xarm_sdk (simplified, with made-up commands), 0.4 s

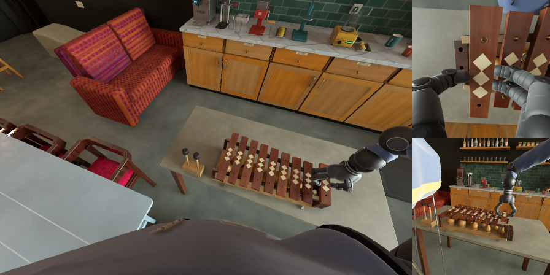R 407 -561 178, 0 -1 -100, 32 95 -1, 37, tips 0 -30 159, 15 29 160, -15 29 160. Base. Camera 125 -7 927, 58 4 -82, 5 -100 -1
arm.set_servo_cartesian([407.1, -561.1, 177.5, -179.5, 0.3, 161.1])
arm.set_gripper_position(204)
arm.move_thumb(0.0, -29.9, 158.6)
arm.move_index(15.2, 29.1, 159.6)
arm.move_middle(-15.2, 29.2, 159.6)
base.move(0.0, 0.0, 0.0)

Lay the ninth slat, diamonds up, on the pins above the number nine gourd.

arm.set_servo_cartesian([407.6, -561.0, 167.2, -179.0, 0.5, 161.1])
arm.set_gripper_position(122)
arm.move_thumb(0.0, -18.9, 154.0)
arm.move_index(15.2, 20.1, 156.6)
arm.move_middle(-15.2, 20.3, 156.6)
